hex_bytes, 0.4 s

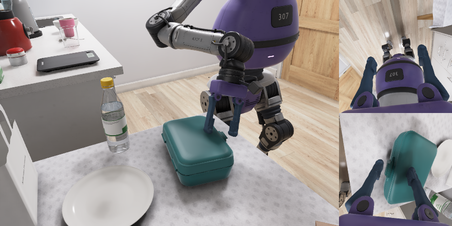R 112 362 552, -22 89 -41, -91 -33 -23, 58. L 481 54 888, 0 100 0, -91 0 -41, 100. Camera 443, -3 48 87, 100 6 0

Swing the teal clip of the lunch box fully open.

7FA89682277F8007D16A68007FF800800800800000
